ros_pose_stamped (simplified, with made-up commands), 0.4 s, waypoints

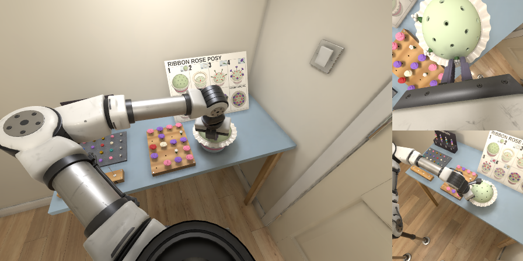R 667 -68 907, 30 -9 -95, -24 -97 1, 15. Base. Camera 250 -1 1378, 69 -1 -72, -1 -100 0
pose: {position: {x: 0.6669, y: -0.0677, z: 0.9067}, orientation: {x: 0.980, y: -0.120, z: 0.154, w: 0.025}}
gripper: {position: 0.0146}
base: {forward: 0.0000, left: 0.0000, turn_left: 0.000}

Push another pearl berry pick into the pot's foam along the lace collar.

pose: {position: {x: 0.6680, y: -0.0676, z: 0.9065}, orientation: {x: 0.981, y: -0.117, z: 0.156, w: 0.020}}
gripper: {position: 0.0296}
base: {forward: -0.0003, left: 0.0000, turn_left: 0.000}
